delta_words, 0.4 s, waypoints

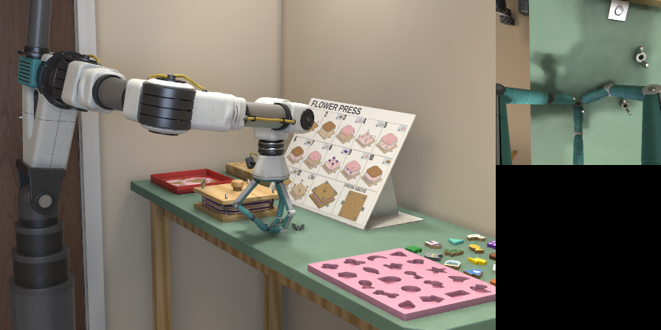R 53 531 1806, 0 100 0, 99 0 11, 10, tips 0 -11 166, 11 6 167, -9 5 167. Base. Camera 518, 0 19 98, 100 0 0

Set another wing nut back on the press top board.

R left 10 up 75 away 13 close 10t500501500i496498498m503499498 B500501500
